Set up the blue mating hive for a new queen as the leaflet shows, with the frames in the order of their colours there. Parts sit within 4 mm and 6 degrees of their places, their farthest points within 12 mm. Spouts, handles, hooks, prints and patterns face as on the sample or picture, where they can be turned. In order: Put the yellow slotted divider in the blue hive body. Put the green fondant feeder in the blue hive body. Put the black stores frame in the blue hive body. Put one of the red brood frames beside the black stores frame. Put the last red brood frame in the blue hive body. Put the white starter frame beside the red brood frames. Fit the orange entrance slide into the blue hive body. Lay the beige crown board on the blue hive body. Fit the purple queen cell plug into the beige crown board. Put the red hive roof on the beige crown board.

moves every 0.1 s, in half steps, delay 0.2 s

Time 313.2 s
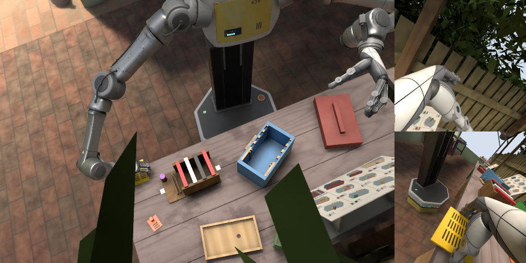C564 R393848371500600500593500536099t509494633i525608636m506609635r489606631e383768435 L582704370426530440440513579104t509510633i525388635m506387635r489387631e664732473

Rt499507502m501499501
Rt499507502
Rt499505501i499497500
Rt500502500i500499500m500500499
Rt500500499i500501500r500501500
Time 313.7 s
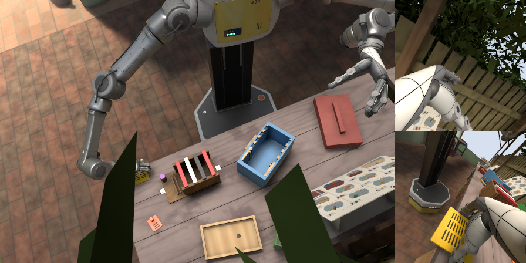C564 R393848371501600500593499537099t509493634i525608636m507609635r489606631e383769435 L583704370426530440440513579104t509510633i525388635m506387635r489387631e664732473

Rt500499500m500501500
Ri500501500m500501500r500502500
Rt500499500i500501500m500502500
Rt500497499i500503499m500505500r500504500
Rt499495498i500506498m500508499r500508499
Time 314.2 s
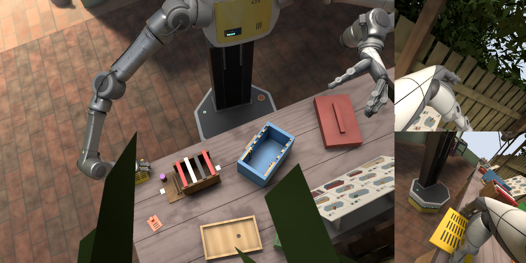C564 R393849372501600500593499537101t509492633i525609635m507609635r489607631e383769435 L582704370426530440440513579104t509510633i525388635m506387635r489387631e664732473

Ri500504498m500508498r500508499
Ri500503499m500504499
Rm499500500
Rm500498501
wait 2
R500494502
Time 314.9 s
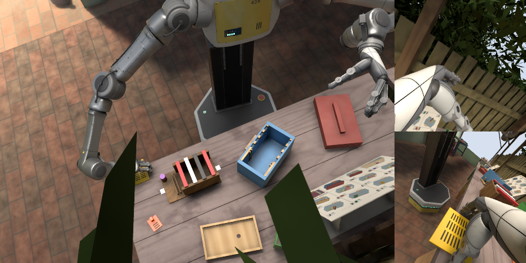C564 R393849372500600500593500537104t508487631i525615633m506616634r489616630e383769435 L582704370426530440440513579104t509510633i525388635m506387635r489387631e664732473

R500484502
R502470502
R502456502
R502446504
R500450504
R500462502
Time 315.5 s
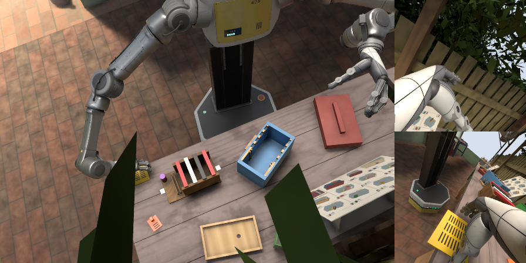C564 R393844371500600500593500537104t508487632i525615633m507616634r489616630e381766436 L582704370426530440440513579104t509510633i525388635m506387635r489387631e664732473

R500480502
R502492502
hold
hold
hold
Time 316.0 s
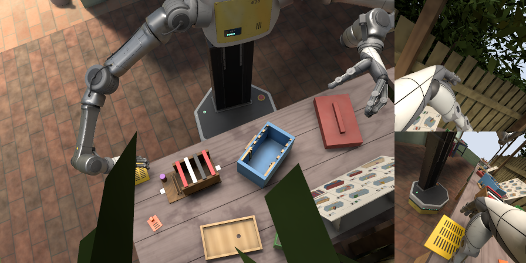C564 R392836372500600500593500537104t508487632i525615633m507616634r489616630e378762438 L582704370426530440440513579104t509510633i525388635m506387635r489387631e664732473

Rt500501500i498500500m499492500r500498500
Rt500502501i496499501m498464494r499478500
Rt500502501i493498501m499441473r498444486
Rt500502501i493497501m501444454r500432454
Rm501467454r501453444
Rr502482456
hold
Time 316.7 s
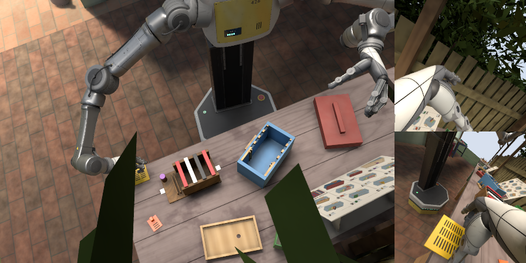C564 R392836372500600500593500537081t509489632i519613634m505558609r487561616e379762438 L582704370426530440440513579104t509510633i525388635m506387635r489387631e664732473

Rm500499497
Rr500500498
Rm500500499
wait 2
R500496506496496500500t501505501i500495501
R498498510490490500500t501508501i500492501
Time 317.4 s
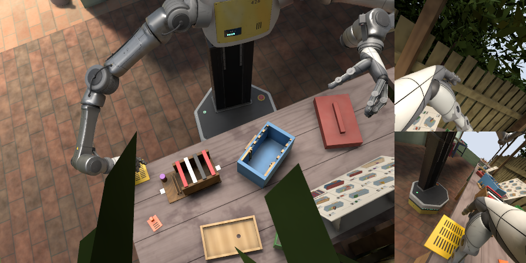C564 R392836372500600500593500537074t509490633i516612634m506547581r489543571e379762438 L582704370426530440440513579104t509510633i525388635m506387635r489387631e664732473

R497498516484484501500t502511501i500489501
R495498522478480501500t502511500i500490500e482498537
R493498524474476501500t502511500i500490500
R493502526472474501500t502510500i500490500
R491502526472472501500t502510500i500489500
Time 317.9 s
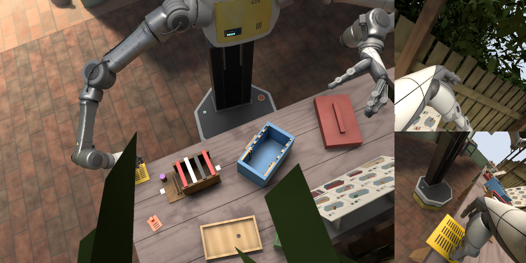C564 R391836374500599488588506547054t511503634i516599636m506547581r489543571e375761443 L582704370426530440440513579104t509510633i525388635m506387635r489387631e664732473

R491500526472472501500t502511500i500489500
R491500526470472501500t502510500i500489500
R491502526470472501500t502509500i500489500
R491502526472472501500t501508500i500489500
R493502526472472501500t501507500i500488500
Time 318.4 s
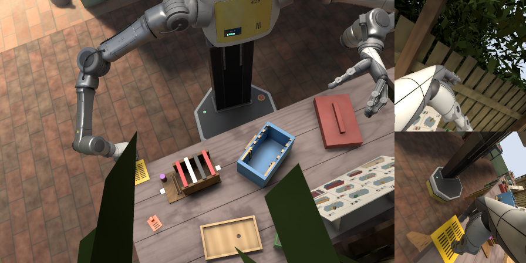C564 R389837379505593463574522564030t513518634i516582636m506547580r489543571e369757456 L582704369426530440440513579104t509510633i525388635m506387635r489387631e664732473

R491502526472472501500t501507501i500494500
R491502524472472501500t501509501i500494500
R491504522472474501500t500500499i500496499
R491506522472474501500t500504498i501491498m500500497r500501498
R493506522470472499500t501502500i500499500m501500500r501500500
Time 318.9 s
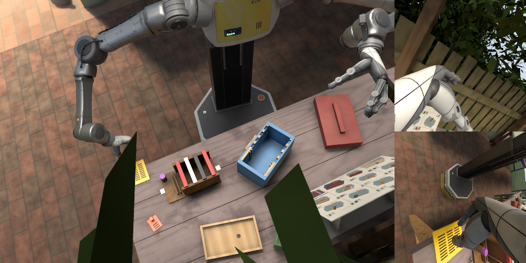C564 R387838384516581444556540573013t515530635i517570636m506547580r489543571e366754469 L582704370426530440440513579104t509510633i525388635m506387635r489387631e664732473

R493506520470472501500t500502500i500499500m501500500
R493508518470472501500t500504500i500498500m500500499r500500499
R493508516472472501500t500501500i499501500m499500501r500500501
R493510514472474501500i500501500
R493510514472474501500t500504499i500498499m500500499r500500499
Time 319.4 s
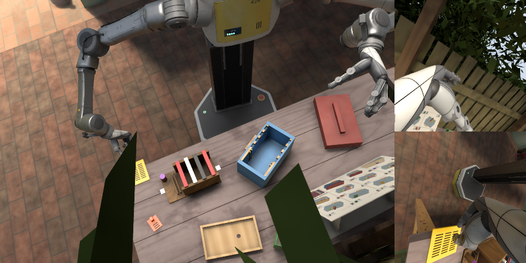C564 R386839388531565430537559572007t516532634i517565635m507547579r490544570e365757481 L582704370426530440440513579104t509510633i525388635m506387635r489387631e664732473

R495512512470472501500t500501500i500502500m500500501r499500500
R494510510470472501500
R494512510470474501500m500500501r500500501
R494512510470474501500
R496514508470472503500
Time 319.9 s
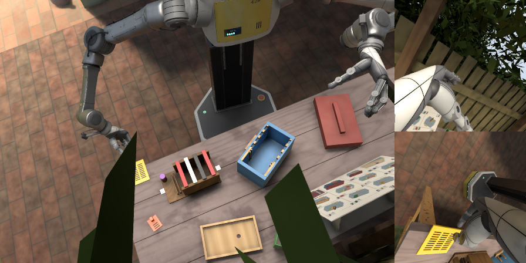C564 R384842391548547426520576561007t516534634i517567635m507547581r489543571e368764490 L582704370426530440440513579104t509510633i525388635m506387635r489387631e664732473

R496514504472472503500
R496516502472474501500
R498516502472474501500
R498516502470472501500
R498516500470472501500
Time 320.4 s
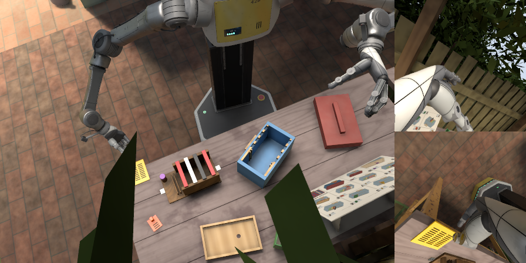C564 R384845392565529430506590543008t516533634i517567635m507547580r489543571e373773493 L583704370426530440440513579104t509510633i525388635m506387635r489387631e664732473

R498518500470474501500
R500518498472474503500
R500516498474474503500
R500514498476476503500
R500510498480484501500
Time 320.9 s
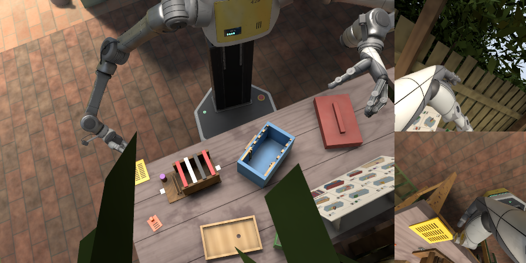C564 R384850392581514443497598519008t516533634i517567635m507547580r489543571e378783490 L582704370426530440440513579104t509510633i525388635m506387635r489387631e664732473

R502506500486488501500
hold
R500498502
hold
hold
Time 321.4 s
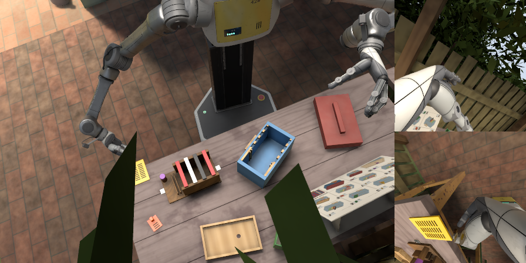C564 R384852392587508451495600506008t516533634i517567635m507547580r489543571e381787485 L582704370426530440440513579104t509510633i525388635m506387635r489387631e664732473

R506498490
R509498480
R513498471
R513498471
R513496473
R511496479
